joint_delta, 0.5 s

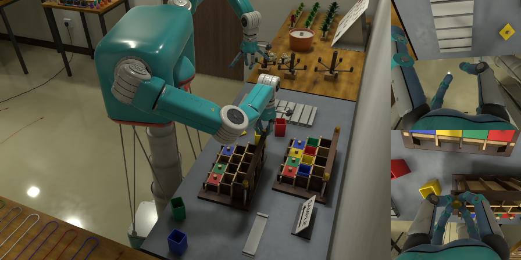R joints 64 10 -67 76 -118 91 37, 423 15 144, -1 -1 -100, -80 -60 1, 12, tips 0 -12 122, 13 0 122, 0 13 122, -12 0 122. L joints 75 93 -95 129 -94 64 -10, 325 386 229, -1 0 -100, 48 -88 0, 23, tips 0 18 123, 96 0 108, 0 -18 123, -92 0 112. Torso joints 531. Base. Camera 434 -1110 1045, -19 76 -62, 98 21 -5

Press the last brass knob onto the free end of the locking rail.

R494497493491494489496488t500527479i462500465m500462464r538500465 L500500500500500500500499i500500500m500500500r497500497 B500500500
